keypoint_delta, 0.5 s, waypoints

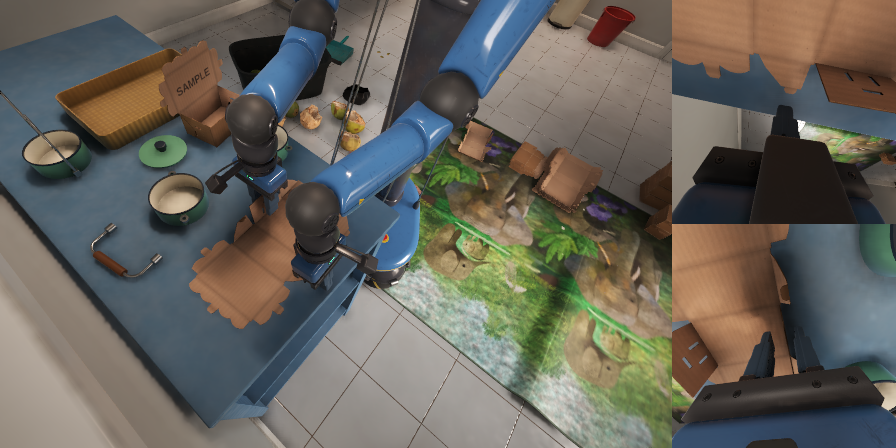R -100 552 389, -1 100 0, -81 -1 58, 30. L 34 570 220, 14 99 -9, 58 -1 81, 0. Base. Camera 593, 9 85 53, 99 -10 0

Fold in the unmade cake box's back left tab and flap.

R500514501475501517524501482 L500500500 B500500500
